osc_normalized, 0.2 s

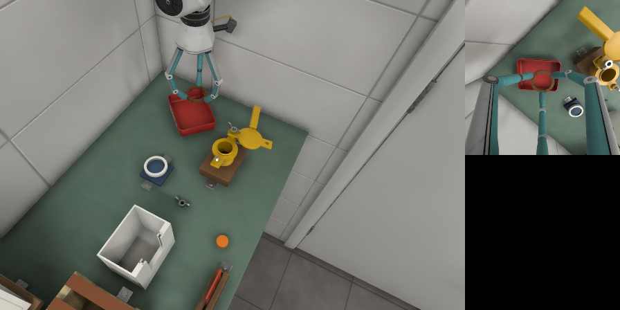R 317 -758 99, 0 1 -100, 0 100 1, 48, tips 0 -30 199, 26 16 199, -27 15 199. Base. Camera 220 -203 674, -1 -55 -83, -99 -9 8

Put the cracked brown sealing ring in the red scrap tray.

[0.012, -0.026, -0.116, 0.004, 0.002, -0.039, 0.62, 0.000, 0.000, 0.000, 0.000, 0.000, 0.000, 0.000, 0.000, 0.000, 0.000, 0.000, 0.000]
